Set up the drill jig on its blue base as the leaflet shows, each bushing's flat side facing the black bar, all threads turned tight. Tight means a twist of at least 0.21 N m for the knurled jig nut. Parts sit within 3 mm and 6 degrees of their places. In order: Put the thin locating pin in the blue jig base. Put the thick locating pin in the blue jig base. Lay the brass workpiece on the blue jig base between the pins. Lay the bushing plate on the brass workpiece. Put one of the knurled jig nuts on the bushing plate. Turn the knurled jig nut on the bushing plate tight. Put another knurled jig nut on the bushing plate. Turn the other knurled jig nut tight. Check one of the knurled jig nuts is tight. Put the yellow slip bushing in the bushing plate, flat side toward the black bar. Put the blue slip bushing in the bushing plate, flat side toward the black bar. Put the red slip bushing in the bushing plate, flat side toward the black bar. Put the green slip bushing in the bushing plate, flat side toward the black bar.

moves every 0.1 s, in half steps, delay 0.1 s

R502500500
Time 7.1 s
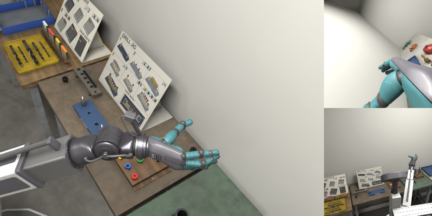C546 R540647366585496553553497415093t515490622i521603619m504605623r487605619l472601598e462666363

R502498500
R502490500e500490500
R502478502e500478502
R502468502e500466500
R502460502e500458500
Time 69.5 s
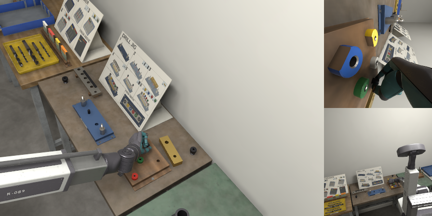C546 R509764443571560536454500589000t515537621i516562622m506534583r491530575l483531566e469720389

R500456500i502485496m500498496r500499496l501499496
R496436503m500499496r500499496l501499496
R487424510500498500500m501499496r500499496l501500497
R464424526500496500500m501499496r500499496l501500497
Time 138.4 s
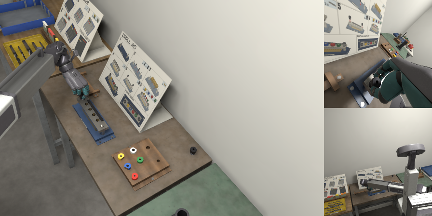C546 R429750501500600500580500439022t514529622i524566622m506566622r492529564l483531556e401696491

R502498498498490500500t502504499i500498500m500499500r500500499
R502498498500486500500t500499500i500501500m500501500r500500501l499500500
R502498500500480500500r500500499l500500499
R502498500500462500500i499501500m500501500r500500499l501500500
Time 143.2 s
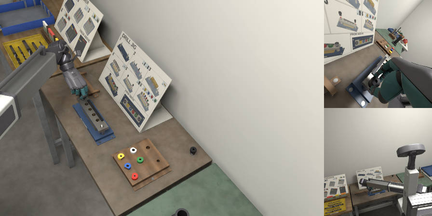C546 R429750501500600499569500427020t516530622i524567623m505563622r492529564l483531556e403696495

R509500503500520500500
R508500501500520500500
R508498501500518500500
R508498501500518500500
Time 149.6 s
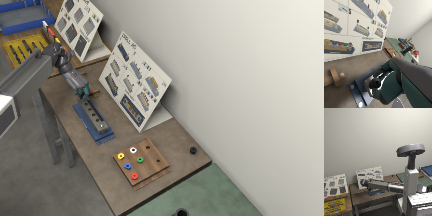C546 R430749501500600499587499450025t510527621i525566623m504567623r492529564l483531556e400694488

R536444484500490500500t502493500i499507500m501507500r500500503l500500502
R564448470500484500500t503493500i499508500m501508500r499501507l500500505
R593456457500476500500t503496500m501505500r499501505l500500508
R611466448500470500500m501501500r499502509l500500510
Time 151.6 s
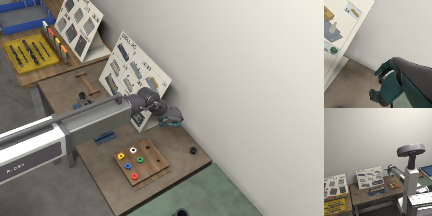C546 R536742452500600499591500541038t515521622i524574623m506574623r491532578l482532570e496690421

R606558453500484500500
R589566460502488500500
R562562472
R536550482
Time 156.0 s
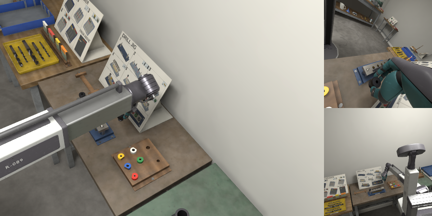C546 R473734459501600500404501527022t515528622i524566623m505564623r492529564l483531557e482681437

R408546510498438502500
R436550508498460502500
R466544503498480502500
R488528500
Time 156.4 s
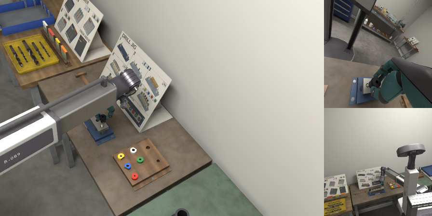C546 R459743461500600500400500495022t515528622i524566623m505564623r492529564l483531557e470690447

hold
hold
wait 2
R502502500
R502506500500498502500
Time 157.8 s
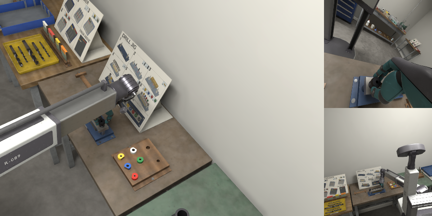C546 R458749461499600499400499494022t514528621i524565623m507565623r492529564l483531556e470695448

R502498500t503517494l500500501
hold
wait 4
R502500498500530500500
R502500498502562500500t503516495
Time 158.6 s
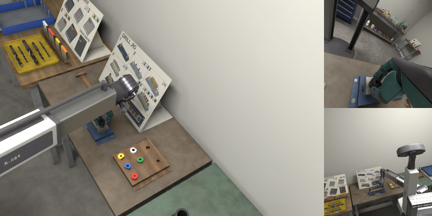C546 R458749461499600499400499495022t514528622i525565623m507565623r492529563l483531556e470695446

R501500496502590498500
R502500498500606498500t504515495i498491498m499492498
R502500498500618500500
R502500498502620500500m499493498
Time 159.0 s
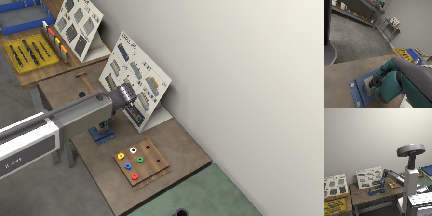C546 R458749461500600499418501557022t515528622i524565623m507565623r492529563l483531556e465694428

R501500496502618500500t503515495
R501500496500618500500
R501500496500618498500
R501500496502616498500
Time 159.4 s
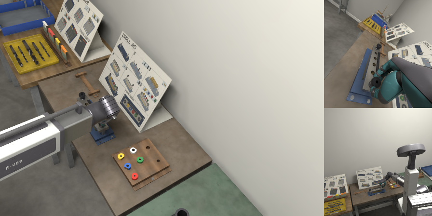C546 R458749460499600499488501599022t515528621i524566623m506565623r492529563l483531556e447693415

R499500496502610498500
R500500498500604498500
R500502500500600498500
R500500500500602498500
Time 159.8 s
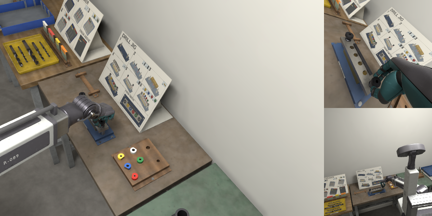C546 R458749460499600499561501579022t516529621i524566623m506565623r492529563l483531556e430693417

R500500500500604498500
R500500500500610498500
R502500500498616498500
R502500500498618498500
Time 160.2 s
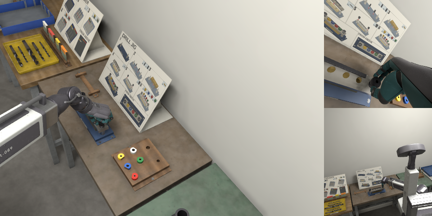C546 R458749460499600500599501516022t516529621i524566623m506565623r492529563l483531556e421694432

R502500500498620500500
R502500500498620500500
R502500502498620500500
R502500502498616500500
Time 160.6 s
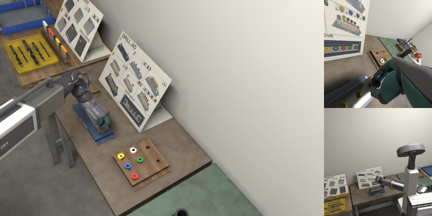C546 R458749460500600501577501436022t516528621i524566623m506564623r492529563l483531556e426694454

R502500502498610502500
R502500500498596502500
R502500500498560502500t501509498i499495499m500496499r500500499
R502500500498498502500t500501500i500499500m500499500r500500499
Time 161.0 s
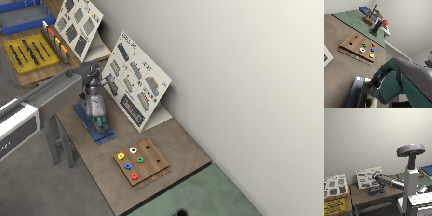C546 R458749460500600501516500401022t515528621i524565623m506565623r492529563l483531556e439695465

R502500500498442502500t501500500i500501500m500501500r499500500
R502500500500402500500t500499500r499500500
R504500497500384500500i500501500m500501500r500500499
R502500498500378500500t499499500m500501500r500500499
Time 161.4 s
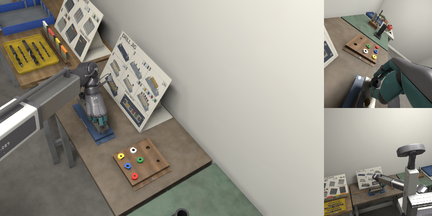C546 R458749460499600500557500418026t516526622i524567623m506567624r492529564l483531557e428694456

R502500498502374500500t500496500i500504500m500504500
R502498500502376500500t500495500i500505500m500506500r500500503l500500502
R502498498502374498500m500504499r500499506l500500509
R502500498502376500500t500499500i499501500r499501510l500500506
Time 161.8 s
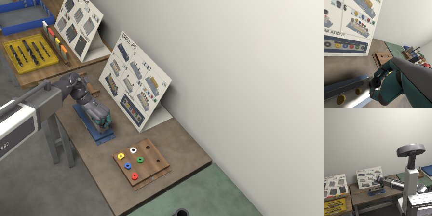C546 R458749460499600498600501493034t516522622i524572623m506571624r492529566l482531558e421694434

R502500498504380499500t500501500r499502506l500501509
R504498499504390499500r499501504l500501505
R504498499504398499500r500501503l500502504
R504498499502400502500r500501503l500501502
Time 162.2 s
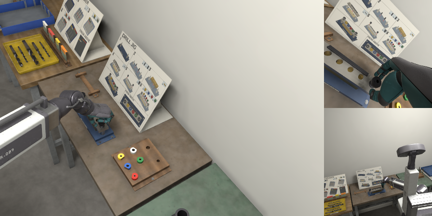C546 R458750460500600498572501569035t516522622i523572623m506572623r491530575l482531567e429693417

R506498499502402502500r500501503l500501502
R504498499502398502500l500500503
R504498501503388504500
R504498501503380504500
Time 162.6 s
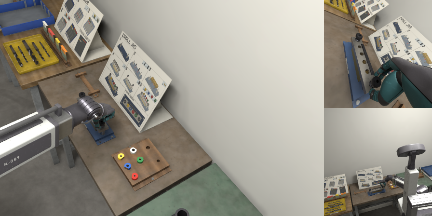C546 R458750460501600498509502600035t516522622i523572623m506572623r491531578l482532570e446694414

R504498501503374504500
R502498502501374504500
R502498502499374504500
R502498500499374504500t499503500i500494500m500498500
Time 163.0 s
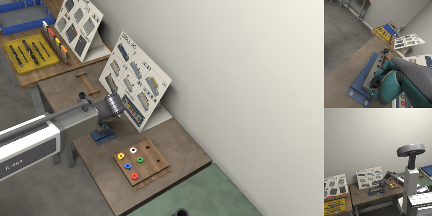C546 R458750460501600500429501570035t516522622i523572623m506572623r491531578l482532570e465694428

R504498499498374502500t499505500i500492500m500495500
R504498499498382502500
R502498502498400502500t500504500m500495500
R502498500498438502500t500504500m501496500
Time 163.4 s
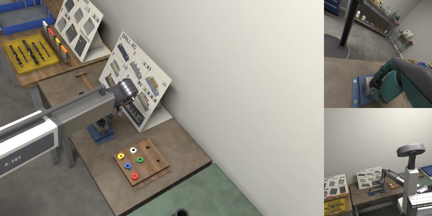C546 R458750460501600501400501493026t515526622i524567623m506568623r491531578l482532570e469695449

R502498500498500502500t501505499i500494499m500499499r500500499
R502500498498558502500t501510497i499490498m500497498r500499496l501500497
R504500497498598500500t502515495i498488498m500494498l502499496
R504498497498618500500m500494498r500499496
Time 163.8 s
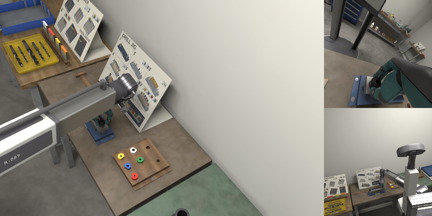C546 R458750460500600500400500503023t514527622i524565623m506566622r492531576l482532569e470695442

R502498498500624502500r500499496l502500496
R502498498502626502500r500499496l501499496
R502498498502626500500t504514495r500499496l501499496
R504498497500626500500t505515495r500499496l501499496
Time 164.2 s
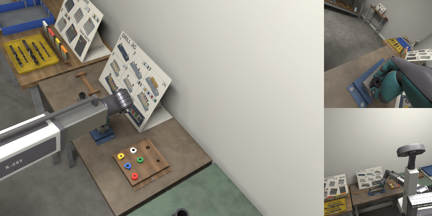C546 R458750460500600499437500578023t513528622i524565623m506566622r492530572l483531563e459694422

R504498497500626500500r500499496l501500497
R502498498502622498500r500499496l501500497
R502498498502612498500r500499496
R502498498502604498500
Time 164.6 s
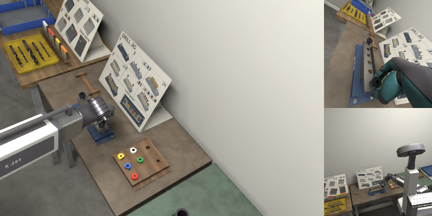C546 R458750460499600499519501598023t514528621i524565623m506566622r492528568l484530559e439694414

R500498498500600498500r500500496l500501499
R500498498500596498500
R500498498500600498500
R500498498500612498500
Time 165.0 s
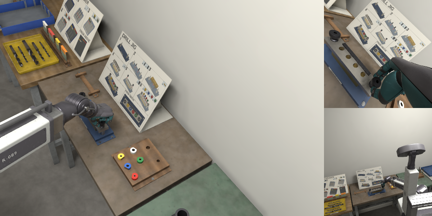C546 R458750460499600499583501555023t515528621i524565623m506566622r492528565l483531557e426694421

R502498500500622498500
R502498500500626498500
R502498500498626500500
R502498500498628500500
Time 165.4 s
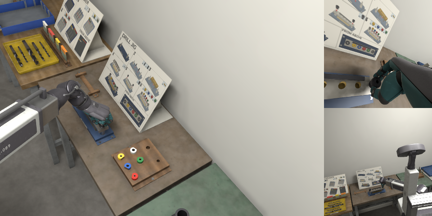C546 R458750460499600501599501484023t515528621i524565623m506566622r492528565l483531557e421694441

R502498500498628500500
R500498500498624500500
R500498500496620503500
R502498500496604503500
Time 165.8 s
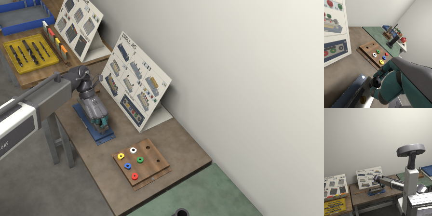C546 R458750460500600501550501413023t515527622i524565623m506565622r492528565l483531557e433695461

R502498502496578503500
R502498500498542500500
R502498500500516500500
hold
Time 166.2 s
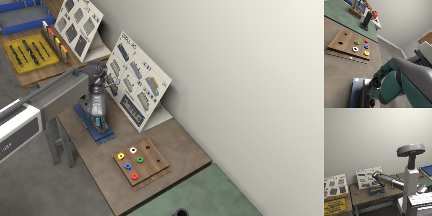C546 R458750460500600500506500400023t514527622i524565623m506565622r492528565l483531557e441695466

Rt505515496r500501498
R502498500500492502500t503510497i499494499m500497499
R502498500500464502500t501502500i500498500m500499500r499500500
R502498500500432500500t499500500i500501500m500501500r500499501l500500501
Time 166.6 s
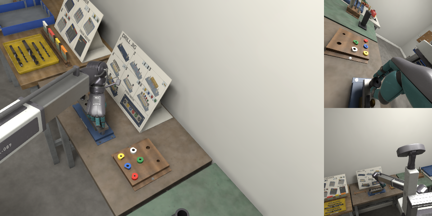C546 R458750460499600500516500401024t515527622i524565623m506566622r492529565l483531557e440695465

R502498498500404500500t500499500l500499500
R502498498500386500500m500501500l500500499
R502498498502378500500t500499500i500501500m500501500r500500499l500500499
R502500498502376498500t500496500i500505500m500504500
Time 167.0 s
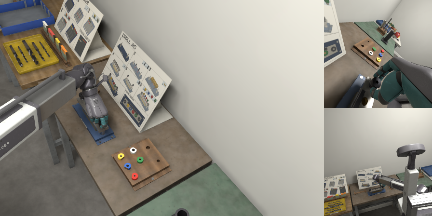C546 R458750460499600499573500431027t515525622i524567623m506567622r492528566l483530556e425694451

R502500498502376498500t499495500i500507500l500500501
R500500500502376500500t500497500i500504500r500500502l500500502
R502500498502374500500t501500500i500502499m500501500r499501506l500500505
R502498498504380499500m500501500l500501510
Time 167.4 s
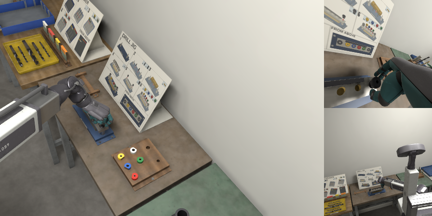C546 R458750460499600498599501514035t514521622i524573624m506571622r492528566l483531557e422694429

R504498497504392499500r499503507l500501506
R504498499504398501500t500501500i500499500r500502506
R504498499502402502500r500502504l500500505
R504498499502402502500r500501503l500501506
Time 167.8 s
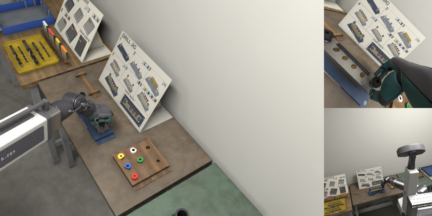C546 R458750460500600498562501579034t515523622i524572623m506572622r492531575l483531564e432693415

R506498499502398502500
R504500501503390504500r500500501
R504498501503382504500
R504498501503376504500
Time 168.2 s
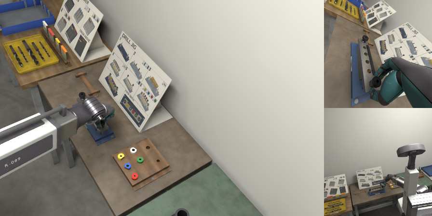C546 R458750460501600498491502600034t515523622i524572623m506572622r491532578l482532570e450694416

R504498501501376504500
R502498502501376504500
R502498500501376504500t500502500i500498500m500499500
R504498499498374502500t500505500i500495500m500496500
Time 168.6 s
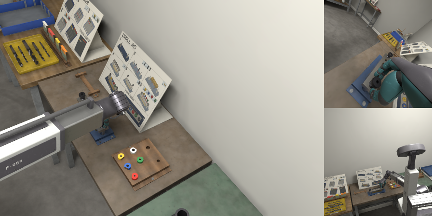C546 R458750460501600501418501557034t515523622i524572623m506572622r491532578l482532570e467695432

R504498499498380502500i500495500
R502498500496398503500t500504500i500494500m500496500
R502498500496426503500t500504500i500499500m500496500
R502498500498488502500t500499500
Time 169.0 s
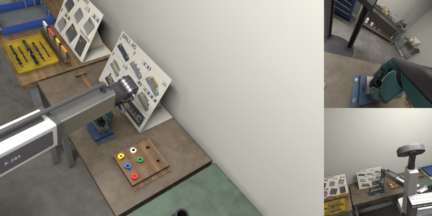C546 R458750460500600501402500481025t515527622i524567623m506567623r491532578l482532570e469695451

R502498498498548502500t500504499i499495499m500499500
R502500498498592500500t500510497i499491499m500497499r500499496l500500498
R502500498500616500500t501515495i499491498m500495497l501499496
R502500500500624500500t502515495i498491498m500493497r500499496
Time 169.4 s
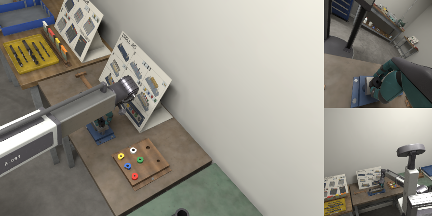C546 R458750460500600499402500519023t514528622i524566623m506567623r492531577l482532568e469695438

R502498500502626500500r500499496l502500496
R502498500502626500500t503514496r500499496l501500496
R502498498502624500500m500495498r500499496l501500496
R502500498502626500500r500499496l501499496
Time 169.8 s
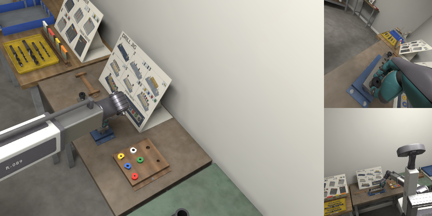C546 R458750460500600499453501588022t515528622i524565623m506566622r492530572l483531563e455694419

R502500498502622500500r500499496l500500496
R502498498502614498500r500499496l500500497
R502498498502606498500r500499496l500500498
R502498500502600498500i499490498m499494498r500500496
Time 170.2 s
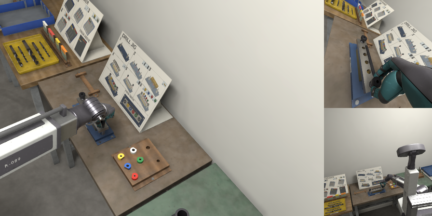C546 R458750460499600499534501594022t515529622i524566623m506567622r492529568l483531558e436694414

R502500500500598498500
R502500500500596498500
R502500500500608498500i498490498r500500497
R504500499498620498500
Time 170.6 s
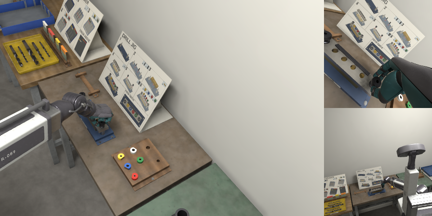C546 R458750460499600500586501550022t515529622i525566623m506567622r492529566l483531557e423694424

R504498499498624498500
R502498500498626498500
R502500500498626500500
R504500499498624500500
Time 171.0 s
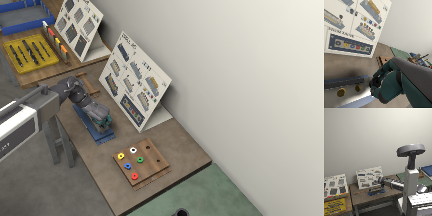C546 R458750460500600501594501466022t515529622i525566623m505566622r492528565l483531557e422694446

R502498500498626500500
R502498498496622503500
R502498498496606503500
R502498500496580503500t502511496i498493498m500497499
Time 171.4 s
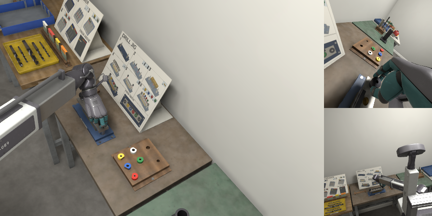C546 R458750460500600501535501406022t515528622i525565623m505565622r492528565l483531557e436695463

R502498498498518502500t501504499i499498500m500499500r500500499l501500500
R502498498500458502500t500501500i500501500m500501500r500500501l500500499
R502498498500410502500t500499500r499500500l500500501
R502500498500386500500i500501500m500501500r500500499l500500501
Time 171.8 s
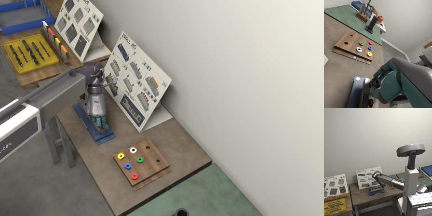C546 R458750460500600500534500406025t516527622i524567623m505566622r492528565l483531556e433695461

R500500498500378500500t499500500i500502500m500501500r500500499
R500500498500374498500t499498500i500503500m500503500
R502498500500374498500t499496500i501505500m500504500
R502498500502374500500i500503500m500502500
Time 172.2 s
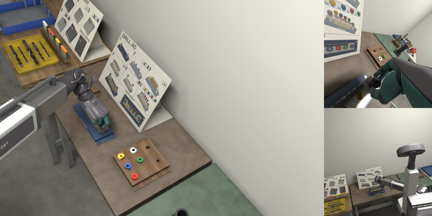C546 R458750460499600499593500464029t515525622i524569624m505569622r492528565l483531557e421694441

R502500498502374500500i500503499m500501500r500500503l500500506
R502500498502374500500t500500499m501501501r499502507l500500505
R504498499504386499500t500501500i499501500r499502508l500501509
R506496499504396499500i499500500m501501500r500501505l500501505
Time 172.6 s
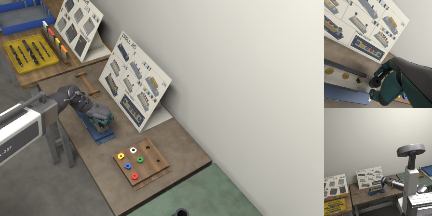C546 R458750460499600498587502549034t515522622i525573623m506571623r492529570l483531561e426694421

R504498499504402499500m500501500r500500505
R504498499502402500500r500501503l500501502
R506498499502400502500r499501503l500501505
R506500501502390502500l500501505
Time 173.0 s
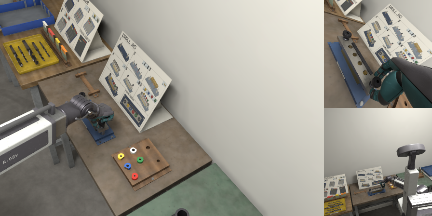C546 R458750460500600498527502596034t515523622i524572623m506572623r491531577l482532567e439694414

R504500501502380502500
R504498501502376502500
R504496501503374504500
R504498501501374504500
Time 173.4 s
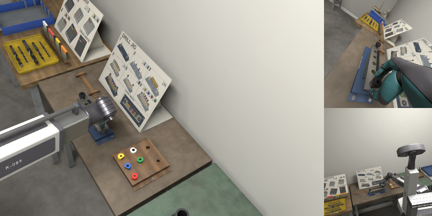C546 R458750460501600499454501589034t515523622i524572623m506572623r491531578l482532570e459694422

R504500501500374502500t500502500i500499500m500499500
R504498499500374502500t500505500i500496500m500495500
R502498500498378502500t500505500i500496500
R502498502498392502500t500505500i500496500m500495500
